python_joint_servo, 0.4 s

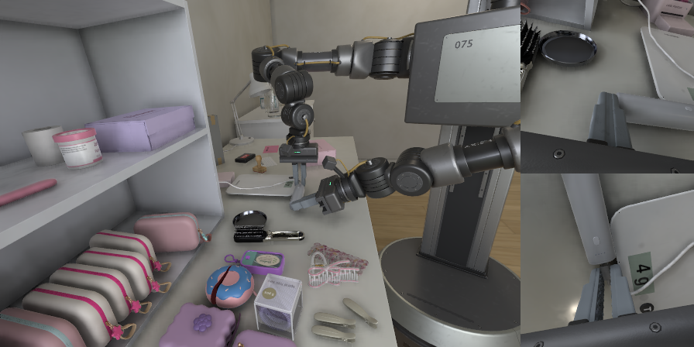R joints 102 63 -117 128 -74 -5 127, 382 -394 29, -1 0 -100, 43 -90 0, 10. L joints 73 -15 -113 70 -1 -21 -91, 502 -327 25, 34 -84 -42, -93 -37 0, 0. Torso joints 553. Camera 995 17 368, -67 -64 -38, -65 75 -10
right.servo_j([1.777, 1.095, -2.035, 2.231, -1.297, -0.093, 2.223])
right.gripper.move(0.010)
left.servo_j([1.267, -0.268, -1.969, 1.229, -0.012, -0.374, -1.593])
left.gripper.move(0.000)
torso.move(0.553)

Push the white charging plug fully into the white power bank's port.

right.servo_j([1.780, 1.102, -2.034, 2.242, -1.301, -0.094, 2.228])
right.gripper.move(0.000)
left.servo_j([1.266, -0.268, -1.969, 1.229, -0.012, -0.373, -1.594])
